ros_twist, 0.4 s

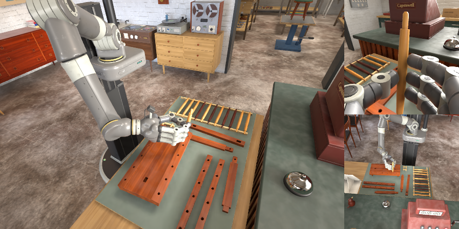R 586 -137 1002, 73 66 -17, 65 -75 -9, 9, tips 0 -16 175, 30 16 177, 0 16 177, -30 16 177. Base. Camera 856 -586 1500, -45 63 -64, 83 55 -5

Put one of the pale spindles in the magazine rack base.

twist: {linear: {x: 0.009, y: -0.011, z: -0.012}, angular: {x: 0.03, y: -0.03, z: -0.03}}
gripper: {position: 0.000}
thumb: {thumb_x: 0.000, thumb_y: 0.000, thumb_z: 0.000}
index: {index_x: 0.000, index_y: 0.000, index_z: 0.000}
middle: {middle_x: 0.000, middle_y: 0.000, middle_z: 0.000}
ring: {ring_x: 0.000, ring_y: 0.000, ring_z: 0.000}
cmd_vel: {linear: {x: 0.000, y: 0.000}, angular: {z: 0.000}}
